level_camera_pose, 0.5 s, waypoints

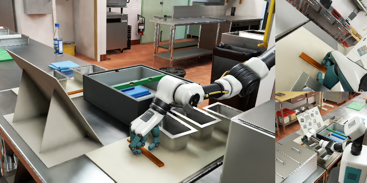R 43 489 752, 0 100 0, -82 0 -57, 16, tips 17 25 106, 17 69 107, 6 43 75, -10 40 66, -21 39 60. Base. Camera 1395, 2 35 94, 100 -4 0
R511622438500600500418500443016t500500500i500500500m500500500r500500500l500500500 B500500500

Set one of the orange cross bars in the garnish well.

R511623438500600500418500443009t500505500i500495500l501500500
